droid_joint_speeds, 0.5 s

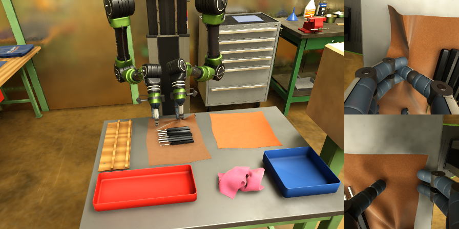R joints -36 -14 130 -16 -81 -156, 363 -54 868, -4 0 -100, -99 -15 4, 45, tips 0 -32 146, 12 31 147, -12 30 146. L joints -39 -14 132 -29 -89 -139, 358 63 882, 0 0 -100, 99 16 0, 0, tips 0 2 143, 12 0 146, -12 0 146. Torso joints 611. Base. Camera 1395 76 1560, -84 -4 -54, -3 100 -4

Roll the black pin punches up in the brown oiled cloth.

[0.00, 0.00, -0.02, 0.00, 0.02, 0.00, 0.64, 0.000, 0.000, 0.000, 0.000, 0.000, 0.000, 0.000, 0.000, 0.000, 0.00, 0.00, 0.00, 0.00, 0.00, 0.00, 1.00, 0.000, 0.000, 0.000, 0.000, 0.000, 0.000, 0.000, 0.000, 0.000, 0.000, 0.000, 0.000, 0.000]
